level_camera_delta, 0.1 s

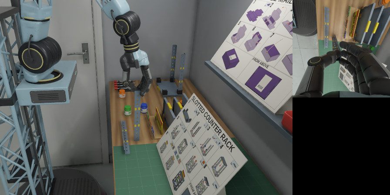R -16 440 943, 18 98 5, 95 -19 24, 0, tips 0 -14 175, 30 3 177, 0 7 178, -30 3 176. Base. Camera 1509, 1 45 89, 100 -3 0

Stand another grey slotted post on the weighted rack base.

R500498500t500519491i500492496m500486494r500492496 B500500500
